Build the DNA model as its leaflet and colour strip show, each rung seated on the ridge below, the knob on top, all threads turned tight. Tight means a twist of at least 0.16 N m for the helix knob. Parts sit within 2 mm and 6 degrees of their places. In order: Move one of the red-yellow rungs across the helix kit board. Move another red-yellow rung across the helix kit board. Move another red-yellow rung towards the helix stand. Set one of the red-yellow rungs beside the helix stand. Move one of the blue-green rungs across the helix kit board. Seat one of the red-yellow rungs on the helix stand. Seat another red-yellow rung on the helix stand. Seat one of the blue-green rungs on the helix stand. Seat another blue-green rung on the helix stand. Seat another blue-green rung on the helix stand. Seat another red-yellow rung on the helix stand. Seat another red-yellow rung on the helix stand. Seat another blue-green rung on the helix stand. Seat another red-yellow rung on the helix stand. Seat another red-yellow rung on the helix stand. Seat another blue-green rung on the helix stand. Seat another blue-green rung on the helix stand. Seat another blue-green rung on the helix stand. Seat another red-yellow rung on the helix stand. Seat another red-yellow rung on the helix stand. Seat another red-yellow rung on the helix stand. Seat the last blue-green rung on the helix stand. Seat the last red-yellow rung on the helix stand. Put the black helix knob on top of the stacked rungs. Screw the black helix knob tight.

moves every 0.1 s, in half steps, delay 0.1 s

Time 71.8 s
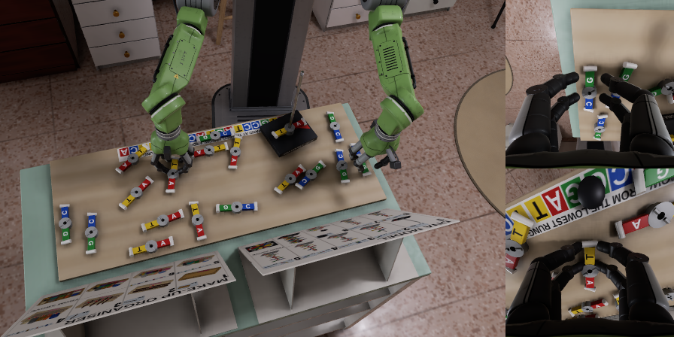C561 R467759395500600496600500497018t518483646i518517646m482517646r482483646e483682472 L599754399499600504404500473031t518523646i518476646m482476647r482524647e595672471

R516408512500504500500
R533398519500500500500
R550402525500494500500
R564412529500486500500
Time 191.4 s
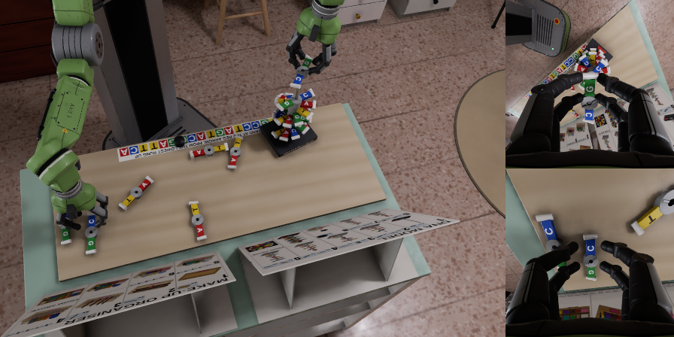C561 R419755352501600496599500515032t518476646i518524646m482524647r482476647e416690432 L549697432492600496592505461018t518517646i518483646m482483646r482516646e508656493

R502514504e500504500 L499564503e496530500
R502522504e501498497 L499572503505500497500
R502524504 L499568503
R501520502 L499552503503500496500
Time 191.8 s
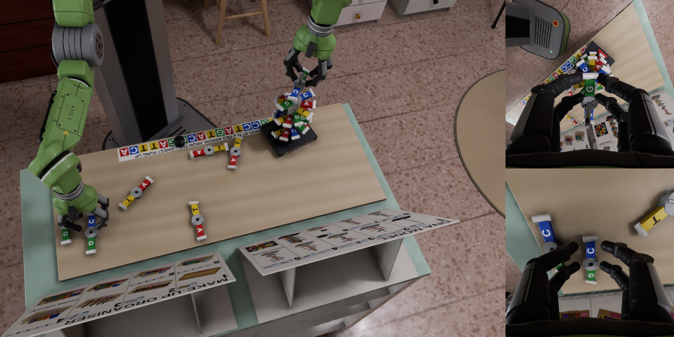C561 R419758352501600496599500515032t518476646i518524646m482524647r482476647e416690432 L549710432493600499592506461018t518517646i518483646m482483646r482516646e508661493

R501512502 L499532503
R499504503 L499514503i501520491m501520492r501481492
hold
hold
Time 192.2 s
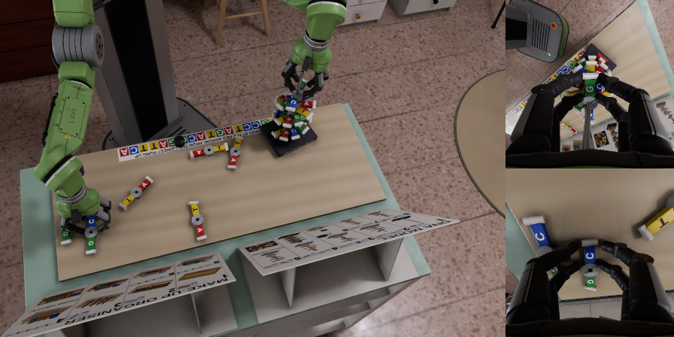C561 R419761352501600496599500515032t518476646i518524646m482524647r482476647e416690432 L549718432495600500592505461018t518517646i518483646m482483646r482516646e507665493

Rt500502500i500498500m500497500r500503500 Lt500489496i501515494m501515495r501485495
Rt500504500i500496500m500495500r500505500 Lt500496499i500505499m500505499r500495499
Rr500505500 Lt500501500i500499500m500499500r500501500
Rt500504500i500496500m500495500r500505500 Lt500501500i500499500r500501500
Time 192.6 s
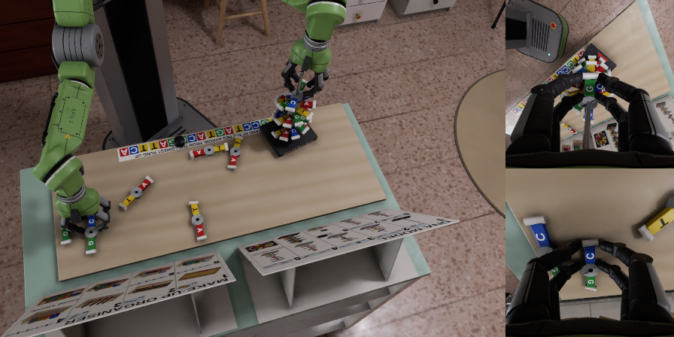C561 R419761352501600496599500515027t518479646i518522646m482521647r482479647e416690432 L549718432495600500592505461019t518518646i518482646m482482647r482517647e507665493

Rt500504500i500496500m500495500r500505500 Lt500502499i500499499m500499499r500502499
Rt500504500i500496500m500499500r500501500 Lt500502500i500498500m500498500r500502500
Rt500502500i500496500 Lt500504500i500497500m500496500r500503500
Rt500503499i500495499m500493498r500507498 Lt500503500i500497500m500496500r500504500
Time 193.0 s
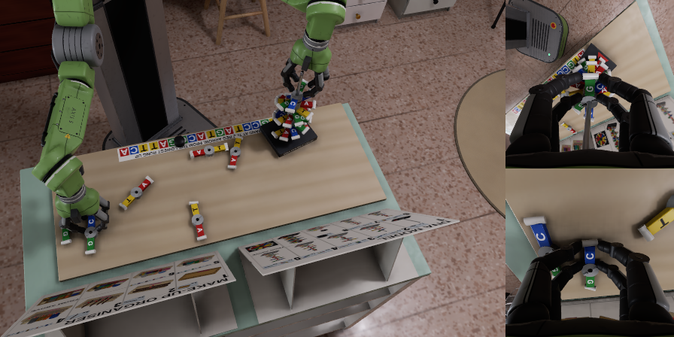C561 R419761352501600495599500515021t518482647i518519647m482519647r482481647e416690432 L549718432495600500592505461024t518520646i518480646m482480646r482519646e507665493

Rt500509496i500487495m500484494r500516494 Lt500502500i500497500r500504500
Rt500510496i500485494m500482493r500518493 Lt500501500m500498500
hold
Lt500501501i500499501
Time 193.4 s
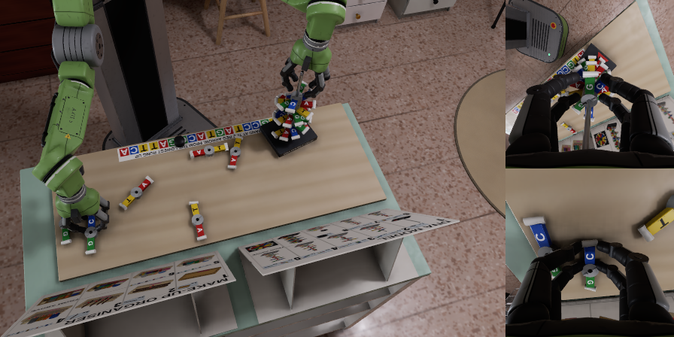C561 R419761352501600496599500515019t518483646i518518646m482517646r482483646e416690432 L549718432495600500592505461030t518523646i518477646m482477646r482523646e507665493

Li500499501m500499500
Rt501510496i500485494
Rm500483493r500517493
Rt501511496m500482493r500518493
Rt500511496i500484494
R502498504r500519493
Ri500483493r500519492
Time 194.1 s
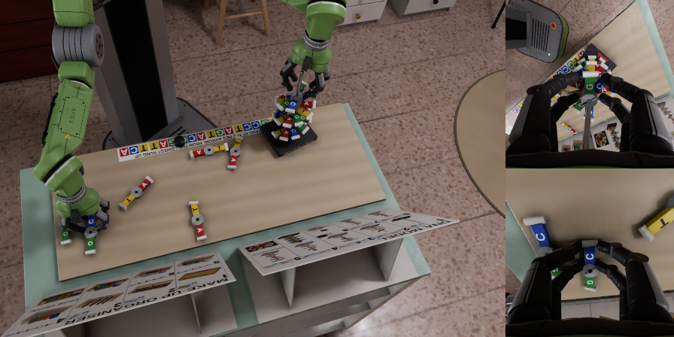C561 R419761352501600496599500515018t518483646i518517646m482517646r482483646e416690432 L549718432495600500592505461032t518524647i518476647m482476646r482524646e507665493

Rt500512495m500481492
Rr500520492
Ri500482493m500480492
Rt501513495
R500488504i500481492r500521491 L502490508
R502470504m500479491 L504478516
R515456506500486500500r500522491 L495466532500488500500
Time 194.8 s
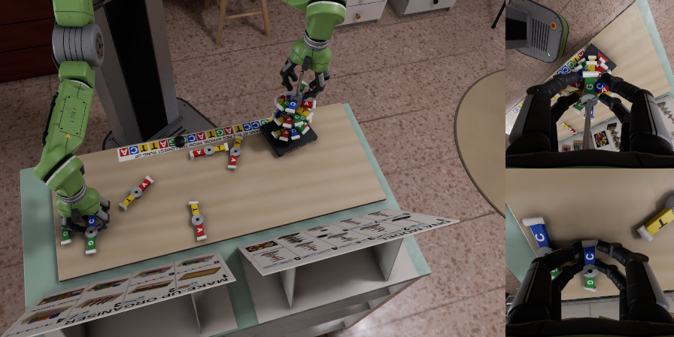C561 R419760353501600495599500515018t518483646i518517646m482517646r482483646e416690433 L549717432495600500592505461032t518524647i518476647m482476646r482524646e507665494

R541448512500460500500 L474462553500468500500
R561448519500440500500 L451476570499452498500
R570452521500430500500 L433500577499446498500
R573458522500428500500 L427530576500450500500
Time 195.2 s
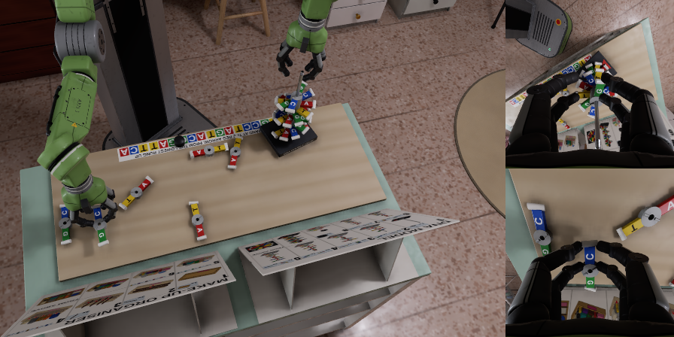C561 R427751354502600495592500539018t518483646i518517646m482517646r482483646e418689434 L545711441496600498598503480032t518524647i518476647m482476646r482524646e501665502

R577458520500428500500 L430554568500460500500
R579458521500428500500 L437572559500470500500
R584456520499426498500 L440580553500476500500
R589454525501428497500 L445584550500480500500
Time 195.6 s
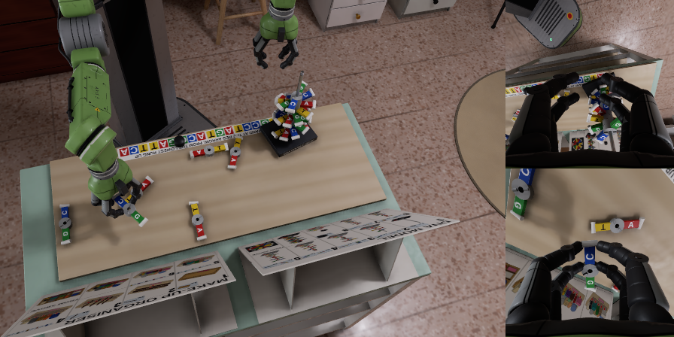C561 R443742359503600496560501580018t518483646i518517646m482517646r482483646e421687435 L530720455498600496600502509032t518524647i518476647m482476646r482524646e488675519

R591450530502432499500 L447586549500484500500
R595446533500436500500 L450584543500488500500
R595446533499442498500 L460580535499494498500
R595446533501448497500 L474562523
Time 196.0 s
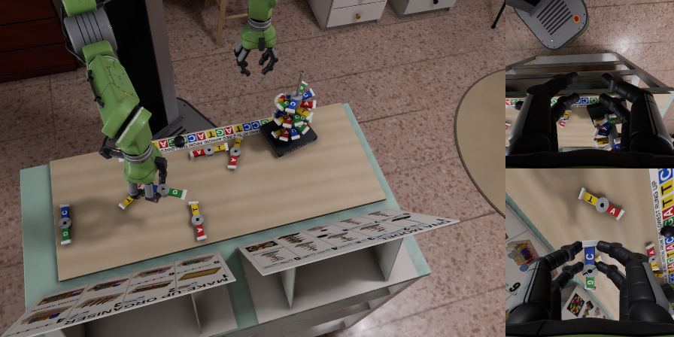C561 R462732365504600498513501599018t518483646i518517646m482517646r482483646e425683434 L519738464499600496598502522032t518524647i518476647m482476646r482524646e479682532

R595446533501452497500 L488540511499502498500
R594448535501458497500 L498520501
R592448536501464497500 L499510498499502498500
R592446536501466497500 L500502500
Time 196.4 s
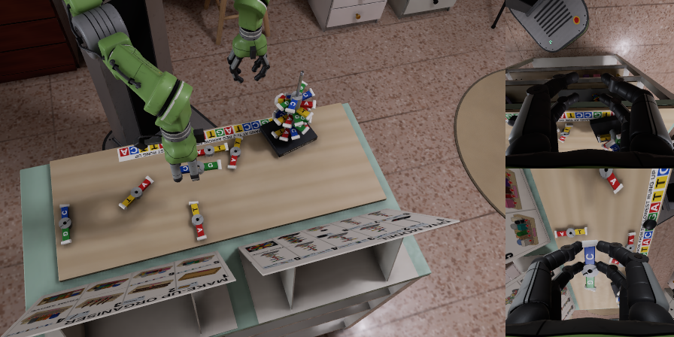C561 R482721372506600500478501598018t518483646i518517646m482517646r482483646e433678431 L516748467501600496598500521032t518524647i518476647m482476646r482524646e477684536

R593446538501468497500
R592448539501470497500
R592448539499470498500
R593446538499470498500
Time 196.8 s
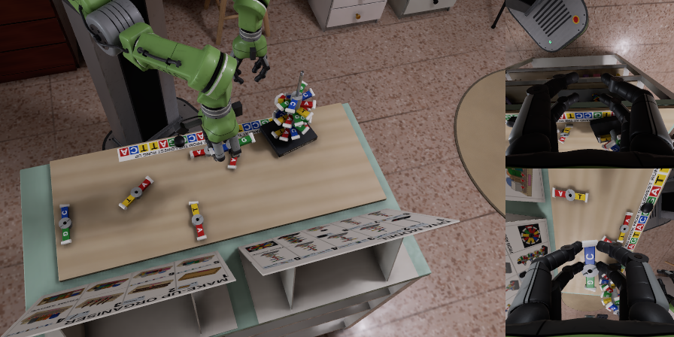C561 R502710380506600502456501590018t518483646i518517646m482517646r482483646e443670428 L516748467501600496598500521032t518524647i518476647m482476646r482524646e477684536

R592446536502470499500t500514494
R592446536502468499500
R592448539501466497500
R590450544500462496500
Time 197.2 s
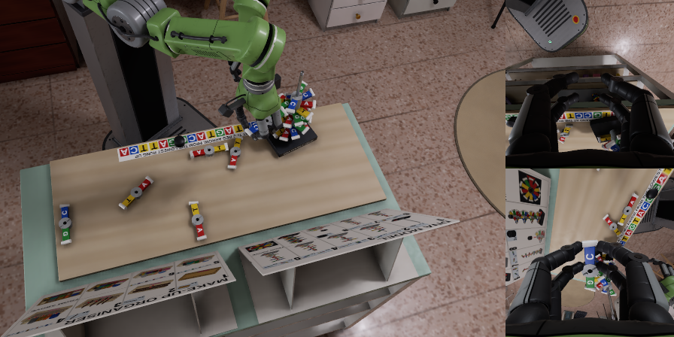C561 R522699388505600503437501577018t518483646i518517646m482517646r482483646e457660426 L516748467501600496598500521032t518524647i518476647m482476646r482524646e477684536

R588452553500454496500
R578458560501444497500
R567468566501434497500
R551480568501428497500
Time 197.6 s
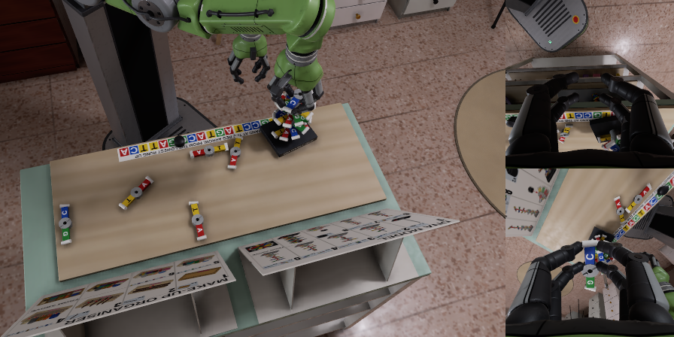C561 R541689399505600506415501552018t518483646i518517646m482517646r482483646e471649427 L516748467501600496598500521032t518524647i518476647m482476646r482524646e477684536

R532492567501428497500
R514502563501430497500
R499512557501434497500
R494518544501450497500
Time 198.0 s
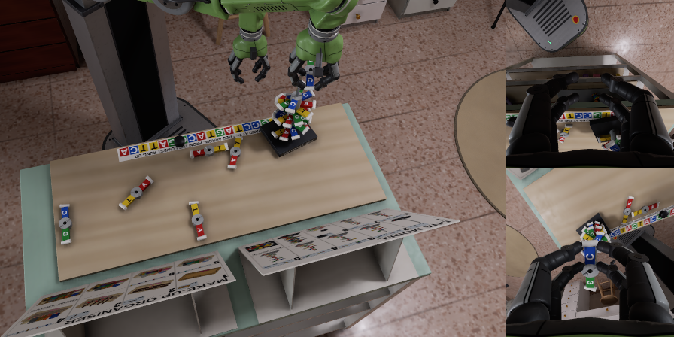C561 R549687413502600508400502503018t518483646i518517646m482517646r482483646e476644432 L517748467501600496598500521032t518524647i518476647m482476646r482524646e477684536

R493522524502472499500
R496520509502490499500
R496512502
R497504499
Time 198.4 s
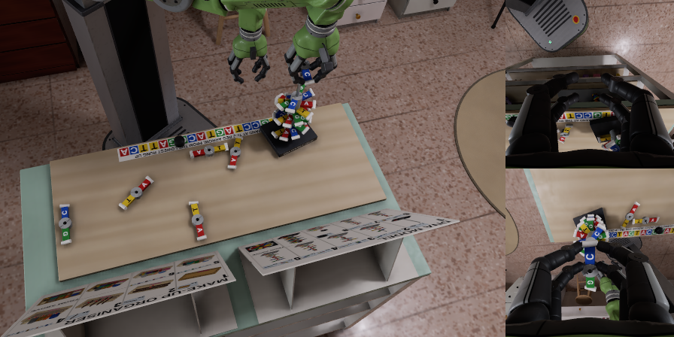C561 R548692419501600509403503478018t518484646i518517646m482517646r482483646e475646435 L516748467501600496598500521032t518524647i518476647m482476646r482524646e477684536

hold
hold
R496498502
hold
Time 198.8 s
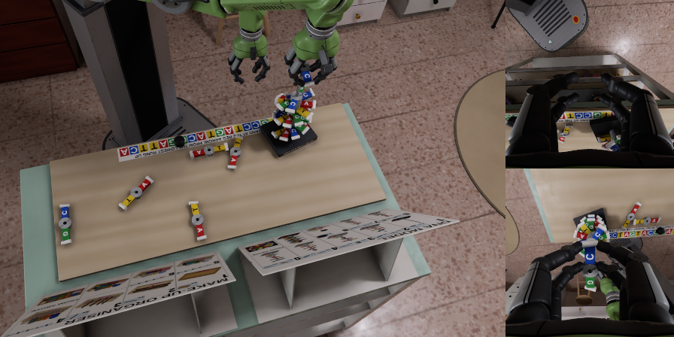C561 R548693419501600509402503478018t518484646i518517646m482517646r482483646e475646435 L516748467501600496598500521032t518524647i518476647m482476646r482524646e477684536

Ri501480492m501480492r501522491
L497500499
R495500498
L497500499
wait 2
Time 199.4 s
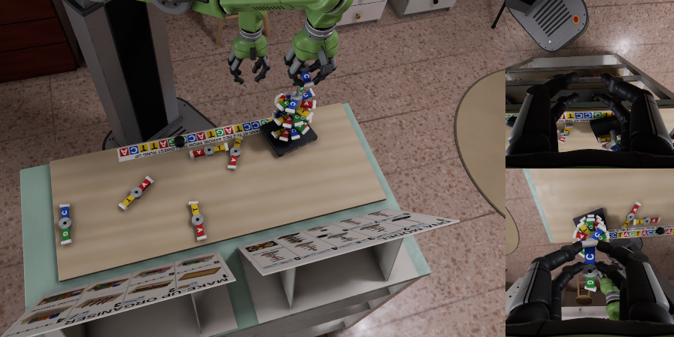C561 R548693419501600509402503478018t518483646i518517646m482517646r482483646e475646435 L516748467501600496598500521032t518524647i518476647m482476646r482524646e477684536

R498500501
R496504502
R496508500
R496510500
R497506499
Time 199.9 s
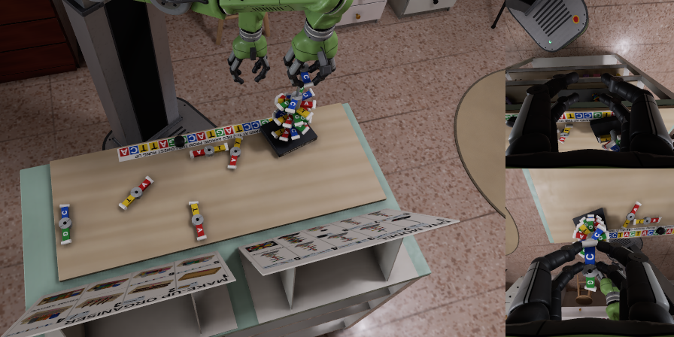C561 R548694419501600509402503478018t518483646i518517646m482517646r482483646e475647435 L516748467501600496598500521032t518524647i518476647m482476646r482524646e477684536

hold
hold
R497506499
R497516499
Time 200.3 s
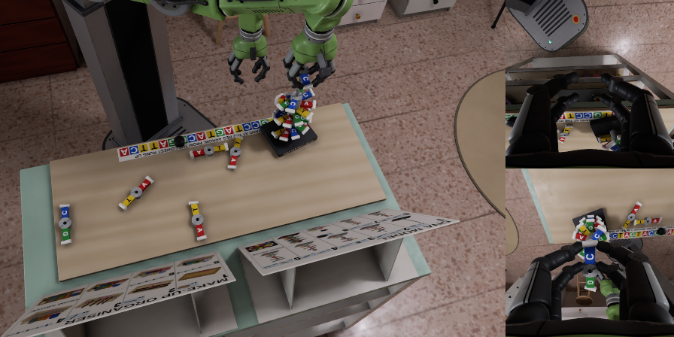C561 R548695419501600509402503478018t518483646i518517646m482517646r482483646e475648435 L516748467501600496598500521032t518524647i518476647m482476646r482524646e477684536

R498530501
R496542502498500501500
R496562502496500500500
R496574502494500497500
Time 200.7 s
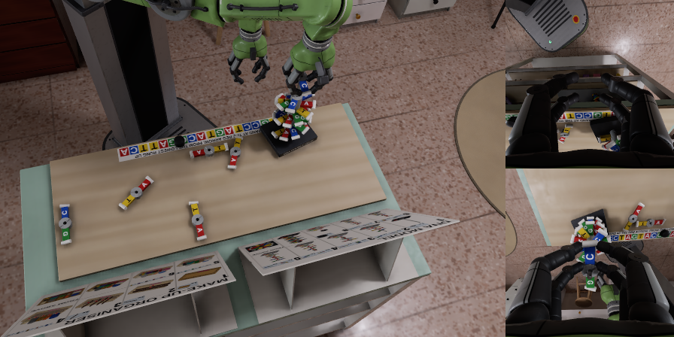C561 R548702419500600508402502478018t518483646i518517646m482517646r482483646e474651435 L516748467501600496598500521032t518524647i518476647m482476646r482524646e477684536

R495564503494500497500
R496542502t500510496i501485494m501485495r501516494
R496520502t500504498i500495498m500495498r500506498
Rt500499500i500501500m500501500r500499500
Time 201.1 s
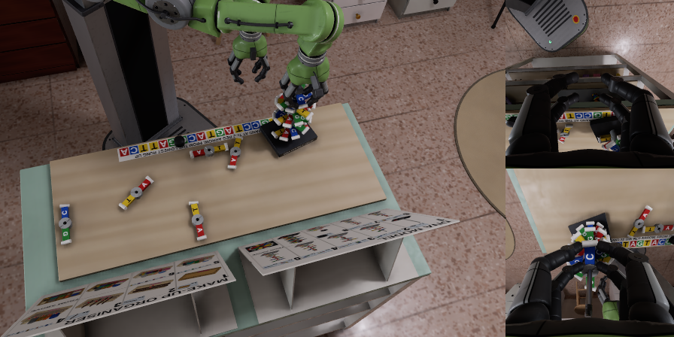C561 R548714419501600505402502478018t518483646i518517646m482517646r482483647e473658437 L516748467501600496598500521032t518524647i518476647m482476646r482524646e477684536

Rt500499500i500501500m500501500r500499500
Rt500498500i500502500m500501500r500499500
Rt500498500i500502500m500502500r500498500
Rt500496500i500504500m500504500r500496500
Rt500497500i500503500
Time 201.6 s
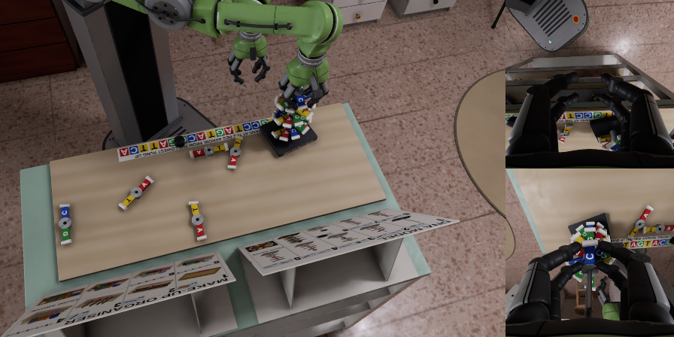C561 R548715419502600505402503478024t518480646i518520646m482520647r482480647e472659437 L516748467501600496598500521032t518524647i518476647m482476646r482524646e477684536

Rm500503500r500497500
Rt500499500m500502500
Rt500499501
Ri500501501
hold
Rt500499500
hold
R497496499
R500484491
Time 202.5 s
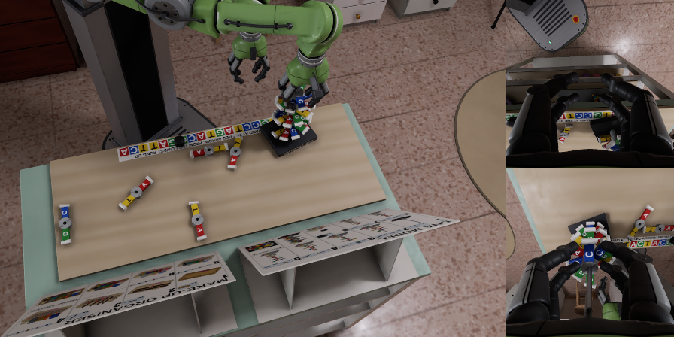C561 R548715419502600505402503478032t518476647i518524647m482524647r482476647e472659437 L516748467501600496598500521032t518524647i518476647m482476646r482524646e477684536

R499470478500504500500 L497498499
R494462455500522500500
R484464436500538500500 L496498497500504500500
R463488422499532503500 L491500484500514500500
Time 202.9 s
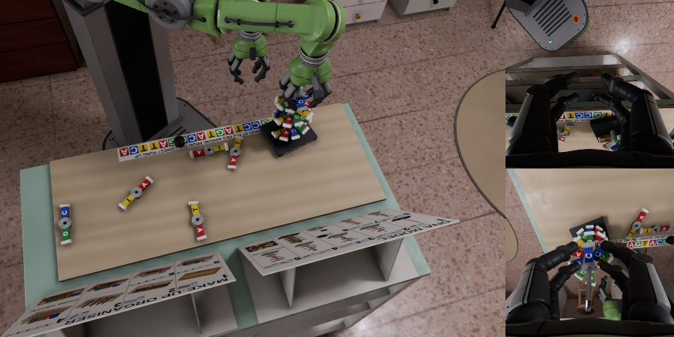C561 R548710414502600505401503484032t518476647i518524647m482524647r482476647e473656434 L516748467501600496598500521032t518524647i518476647m482476646r482524646e477684536

R441520421499516503500 L485502465500526500500
R429546424501502502500 L477504440500544500500
R427554428500490500500 L470506419500560500500
R428558434498484501500 L463508406500568500500
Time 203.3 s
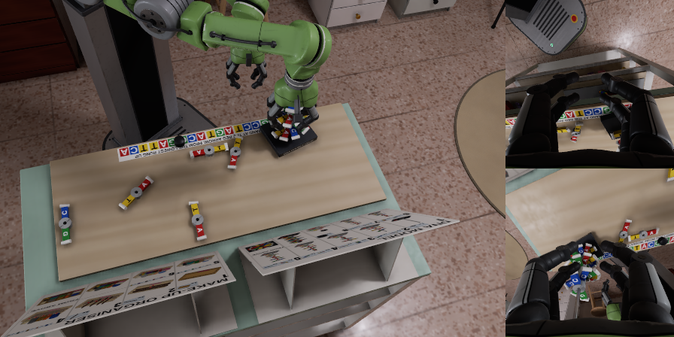C561 R538712398502600505400502499032t518476647i518524647m482524647r482476647e468659428 L514749460500600496600500502032t518524647i518476647m482476646r482524646e480685532

R427560437498480501500 L464508404500572500500
R426562440500478500500 L464508404498574501500
R426562440498480501500 L464508404498574501500
R427560442498482501500 L462508405498572501500
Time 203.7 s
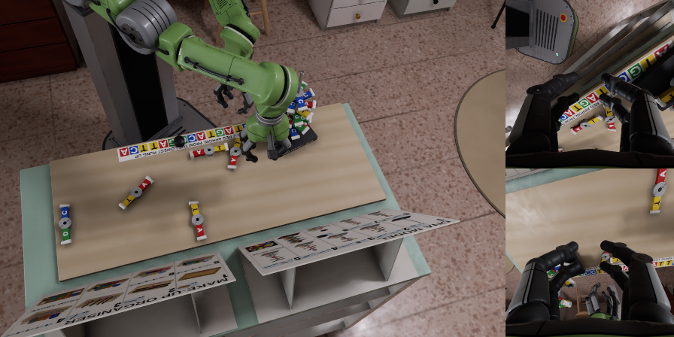C561 R523725384501600505401502485032t518476647i518524647m482524647r482476647e458665424 L507751439498600497588500452032t518524647i518476647m482476646r482524646e486685515

R428558439498484501500 L463508406498572501500
R427560437498488501500 L466510412498568501500
R427556437498492501500 L469508421498562501500
R427556437498494501500 L477506444496544502500
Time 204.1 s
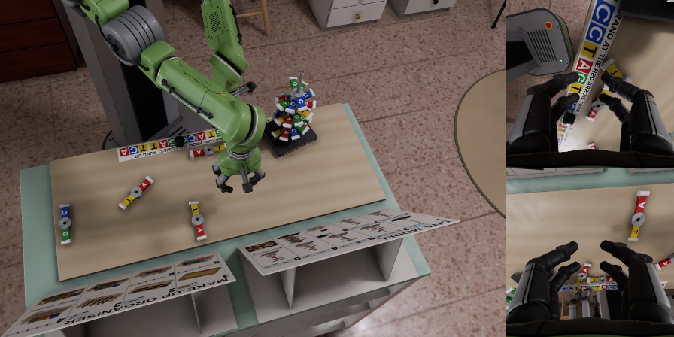C561 R508738370500600505403501474032t518476647i518524647m482524647r482476647e452670420 L499753419497600499553501415032t518524647i518476647m482476646r482524646e489682496

R429554436 L487502468496526502500
R433548439498500501500 L495500487497512499500
R439540447498502501500 L498500496497506499500
R457526462498504501500
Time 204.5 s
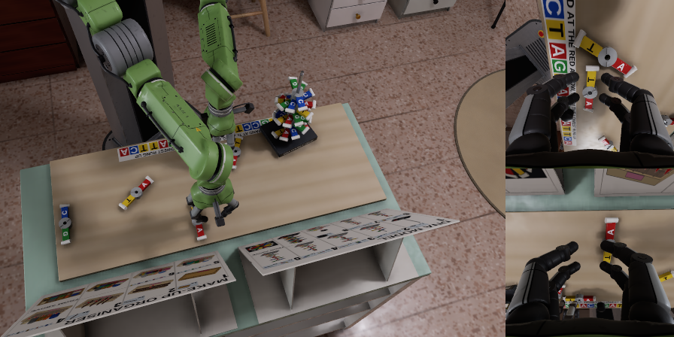C561 R495749358499600505404501471032t518476647i518524647m482524647r482476647e447672413 L496754411496600499532501405032t518524647i518476647m482476646r482524646e489679487

R474514478
R488506491
R495502498
hold
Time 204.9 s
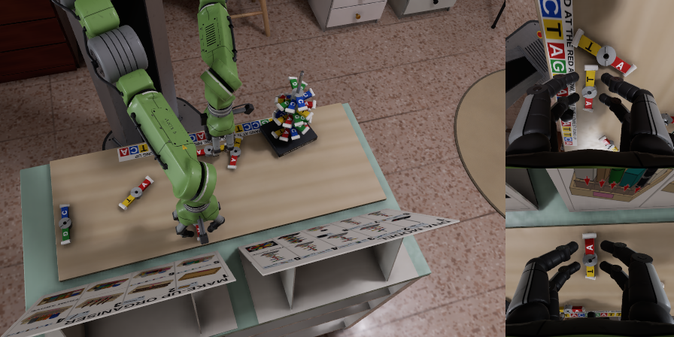C561 R487755350499600505404500473032t518476647i518524647m482524647r482476647e446671409 L496755410496600498531500405032t518524647i518476647m482476646r482524646e489680487

hold
hold
R501498502
hold
L500498504
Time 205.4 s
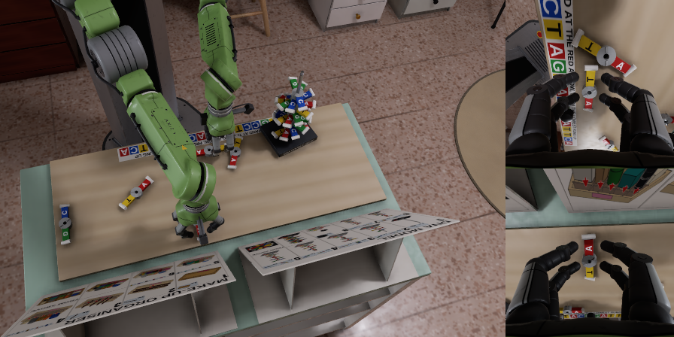C561 R487755349499600504404500473032t518476647i518524647m482524647r482476647e446671409 L496755410496600498531500405032t518524647i518476647m482476646r482524646e489680487

hold
hold
hold
L502506504
L502516504
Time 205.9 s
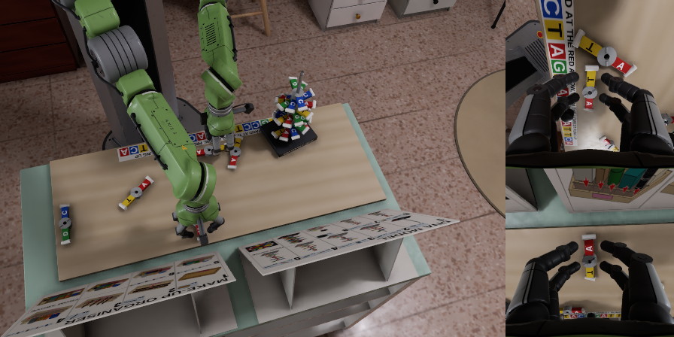C561 R487755349499600504404500473032t518476647i518524647m482524647r482476647e446671409 L496755410496600498531500405032t518524647i518476647m482476646r482524646e489680487

L499524503
L499526503
L501520502500502500500
L500512504
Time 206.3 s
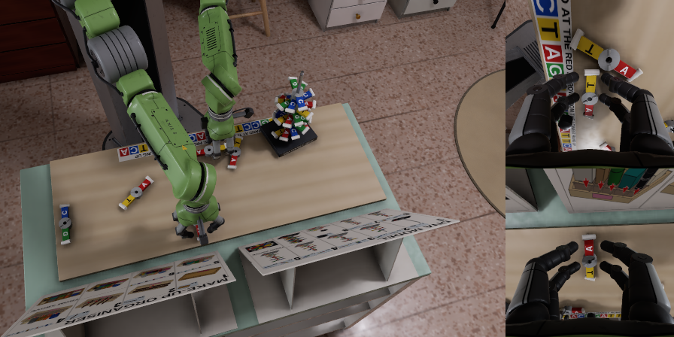C561 R487755349499600504404500473032t518476647i518524647m482524647r482476647e446671409 L496760411496600499531500405032t518524647i518476647m482476646r482524646e489680487

L499504503
hold
hold
Lt500497500i500503500m500503500r500498500
Lt500494500i500505500m500505500r500495500
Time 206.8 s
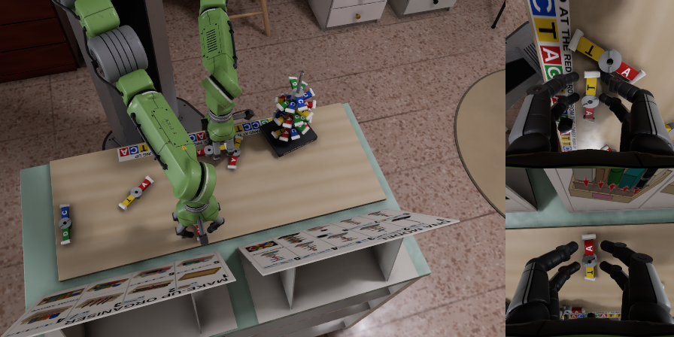C561 R487755349499600504404500473032t518476647i518524647m482524647r482476647e446671409 L496761411496600499530500405031t518524647i518476647m482476646r482524646e489680486

hold
Lt500494500i500506500m500505500r500495500
Lt500494500i500505500m500505500r500495500
Lt500499500i500501500m500502500r500495500
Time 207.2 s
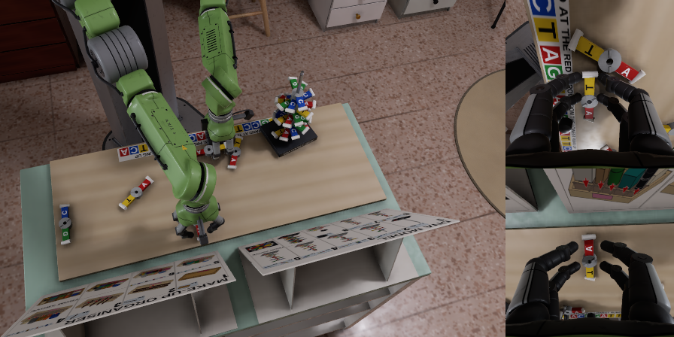C561 R487755349499600504404500473032t518476647i518524647m482524647r482476647e446671409 L496761410496600499530500405022t518518647i518480647m482480647r482520647e489680486

Lt500495498i500509497m500507498r500493498
Lt500489495i500517493m500516494r500485494
Lt500484493i500523490m500522490r500479490
hold
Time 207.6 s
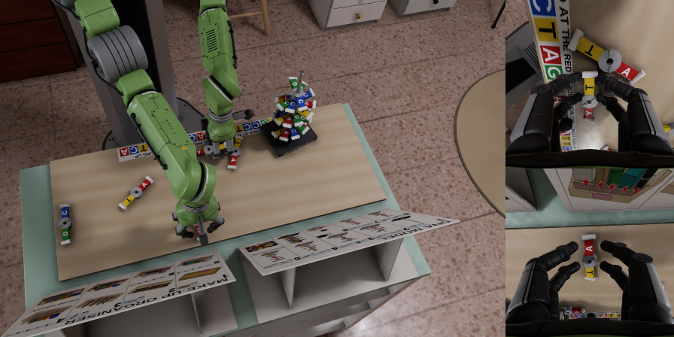C561 R487755349499600504404500473032t518476647i518524647m482524647r482476647e446671409 L496761411496600499530500405019t518517647i518482647m482482647r482518647e489681486

hold
L499480503r500481492
L503458501500504500500
Re503500496 L519436490500526500500e509472488
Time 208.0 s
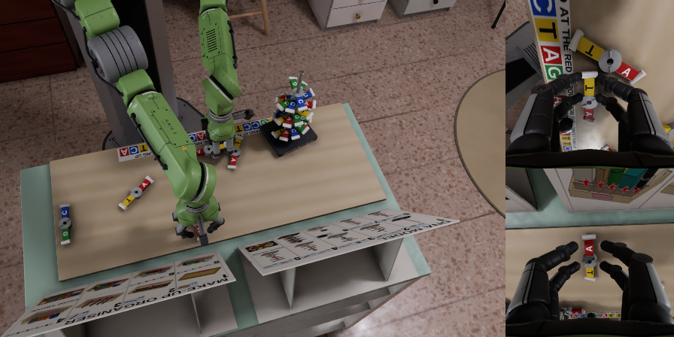C561 R487755349499600504404500473032t518476647i518524647m482524647r482476647e446671409 L496760411496600499530500405018t518516646i518482646m482482646r482517646e489680487

Re502492499 L538422482501548502500
L553410480499552503500
L560406488501546502500
L562402496501534502500
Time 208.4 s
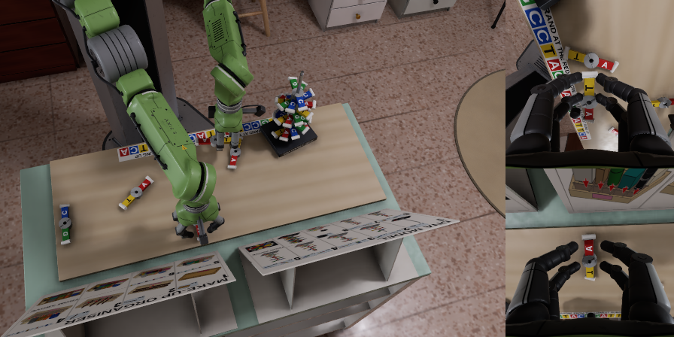C561 R487755349499600504404500473032t518476647i518524647m482524647r482476647e446671408 L503744407495600499504500400018t518516646i518482646m482482646r482517646e492674483

L561400503501522502500
L560400511
L559400516
L558400519503498501500
